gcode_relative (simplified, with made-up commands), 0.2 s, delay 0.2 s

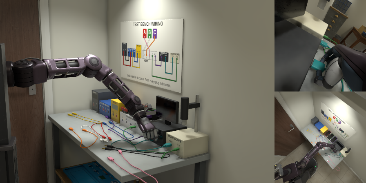R 36 -711 26, -1 -24 -97, -98 -20 6, 7, tips 12 25 90, 15 51 92, 5 38 52, -9 36 47, -18 35 43. Base. Camera -1281 -290 523, 95 -25 -19, -25 -97 0

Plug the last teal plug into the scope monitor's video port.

G91 G1 X1.3 Y-0.2 Z0.0 A0.3 B0.3 C-0.6 S0.0
